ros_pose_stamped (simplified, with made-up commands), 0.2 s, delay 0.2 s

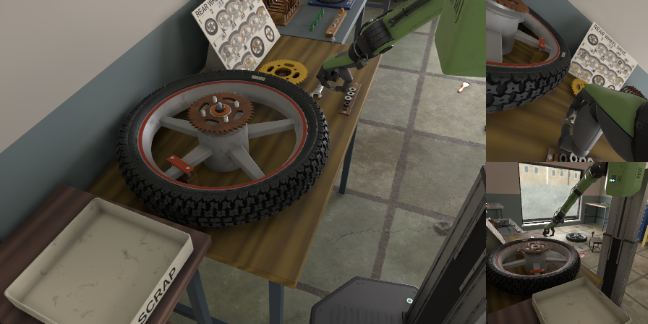R 263 -474 89, -2 -4 -100, 90 -44 0, 6, tips 17 31 106, 18 62 108, 6 44 67, -10 42 60. Base. Camera 272 550 777, 19 -69 -70, -97 -22 -6
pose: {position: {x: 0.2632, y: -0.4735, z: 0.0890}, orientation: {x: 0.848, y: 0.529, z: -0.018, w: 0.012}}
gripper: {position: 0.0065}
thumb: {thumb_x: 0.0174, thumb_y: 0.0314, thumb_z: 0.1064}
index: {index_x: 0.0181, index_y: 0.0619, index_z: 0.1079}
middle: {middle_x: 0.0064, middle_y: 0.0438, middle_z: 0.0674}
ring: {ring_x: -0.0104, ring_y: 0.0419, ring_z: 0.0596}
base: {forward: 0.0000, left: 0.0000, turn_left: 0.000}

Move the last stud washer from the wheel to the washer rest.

pose: {position: {x: 0.2174, y: -0.5052, z: 0.0381}, orientation: {x: 0.838, y: 0.545, z: -0.021, w: 0.008}}
gripper: {position: 0.0000}
thumb: {thumb_x: 0.0174, thumb_y: 0.0344, thumb_z: 0.1054}
index: {index_x: 0.0185, index_y: 0.0574, index_z: 0.1059}
middle: {middle_x: 0.0064, middle_y: 0.0438, middle_z: 0.0665}
ring: {ring_x: -0.0104, ring_y: 0.0419, ring_z: 0.0581}
base: {forward: 0.0001, left: 0.0000, turn_left: 0.000}
